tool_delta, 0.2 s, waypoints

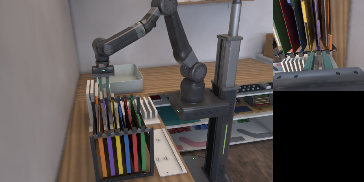R -189 441 1074, -4 100 -1, -99 -4 -16, 22. Base. Camera 766, -2 40 92, 100 5 0

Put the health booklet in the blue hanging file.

R448491499501500500500 B500500500
